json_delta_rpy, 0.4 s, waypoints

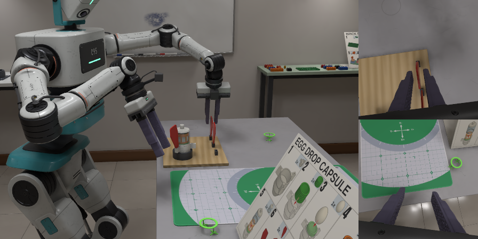R 439 -225 167, 42 -1 -91, -3 -100 0, 60. L 525 270 108, -7 27 -96, 97 25 0, 24. Base. Camera 715 -1294 589, -20 94 -29, 98 20 -1

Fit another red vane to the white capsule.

{"right": {"position": {"x": 0.0, "y": 0.0, "z": -0.1}}, "left": {"position": {"x": -0.4, "y": -0.1, "z": 0.2}, "rotation": {"roll": 0.0, "pitch": -0.1, "yaw": 0.0}, "grip": 0.00}, "base": {"forward": -0.2, "left": 0.0, "turn_left": 0.0}}
